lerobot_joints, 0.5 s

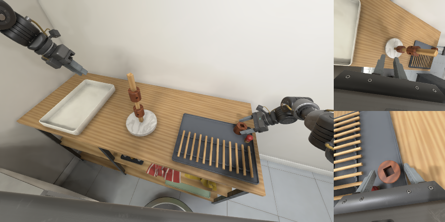R joints 67 38 -95 31 -59 46 9, 599 -406 62, 12 63 -77, 98 -19 0, 78. L joints 125 56 -123 85 -61 29 117, 593 426 393, 27 -36 -89, -19 -93 32, 24. Torso joints 856. Base. Camera 126 7 727, 64 6 -77, 9 -100 0
{"right_j1.pos": 67.0, "right_j2.pos": 37.9, "right_j3.pos": -95.2, "right_j4.pos": 31.0, "right_j5.pos": -58.5, "right_j6.pos": 46.4, "right_j7.pos": 9.4, "right_grip.pos": 71, "left_j1.pos": 124.9, "left_j2.pos": 56.2, "left_j3.pos": -123.1, "left_j4.pos": 85.5, "left_j5.pos": -61.4, "left_j6.pos": 29.4, "left_j7.pos": 117.2, "left_grip.pos": 22, "t1.pos": 855.8, "forward.pos": 0.0, "left.pos": 0.0, "turn_left.pos": 0.0}

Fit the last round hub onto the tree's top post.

{"right_j1.pos": 66.9, "right_j2.pos": 38.0, "right_j3.pos": -95.0, "right_j4.pos": 31.1, "right_j5.pos": -58.5, "right_j6.pos": 46.3, "right_j7.pos": 9.3, "right_grip.pos": 35, "left_j1.pos": 124.8, "left_j2.pos": 56.2, "left_j3.pos": -123.1, "left_j4.pos": 85.4, "left_j5.pos": -61.4, "left_j6.pos": 29.4, "left_j7.pos": 117.2, "left_grip.pos": 22, "t1.pos": 855.8, "forward.pos": 0.0, "left.pos": 0.0, "turn_left.pos": 0.0}
